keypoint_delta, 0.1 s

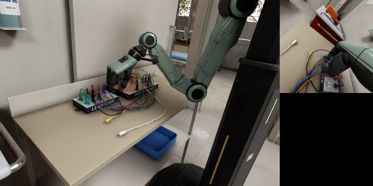R -79 303 720, -14 98 10, -81 -6 -58, 8, tips 19 37 149, 21 75 150, 8 53 89, -13 49 80. Base. Camera 424, 4 40 92, 100 -9 0

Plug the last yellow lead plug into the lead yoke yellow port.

R519505478474496513478495495t500500500i500500500m500500500r500500500 B500500500
